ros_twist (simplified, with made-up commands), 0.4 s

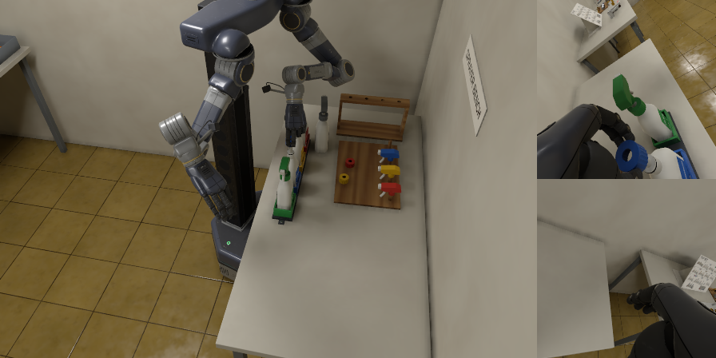R 262 -602 412, 0 0 -100, 97 -25 0, 96, tips 15 -12 123, 21 106 124, 4 106 125, -13 107 122, -28 104 102. L 230 -103 257, 0 1 -100, -50 86 1, 32, tips 15 -24 124, 24 -71 125, 6 -71 125, -10 -42 56, -22 -41 51. Base. Camera 821 -1241 1331, -37 60 -71, 87 50 -3

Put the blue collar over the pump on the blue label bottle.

right_twist: {linear: {x: 0.000, y: 0.000, z: 0.000}, angular: {x: 0.00, y: 0.00, z: 0.00}}
right_gripper: {position: 0.096}
right_thumb: {thumb_x: 0.000, thumb_y: 0.000, thumb_z: 0.000}
right_index: {index_x: 0.000, index_y: 0.000, index_z: 0.000}
right_middle: {middle_x: 0.000, middle_y: 0.000, middle_z: 0.000}
right_ring: {ring_x: 0.000, ring_y: 0.000, ring_z: 0.000}
right_little: {little_x: 0.000, little_y: 0.000, little_z: 0.000}
left_twist: {linear: {x: -0.001, y: 0.002, z: -0.040}, angular: {x: 0.00, y: 0.00, z: 0.00}}
left_gripper: {position: 0.018}
left_thumb: {thumb_x: 0.000, thumb_y: 0.000, thumb_z: 0.000}
left_index: {index_x: 0.000, index_y: 0.000, index_z: 0.000}
left_middle: {middle_x: 0.000, middle_y: 0.000, middle_z: 0.000}
left_ring: {ring_x: 0.000, ring_y: 0.000, ring_z: 0.000}
left_little: {little_x: 0.000, little_y: 0.000, little_z: 0.000}
cmd_vel: {linear: {x: 0.000, y: 0.000}, angular: {z: 0.000}}
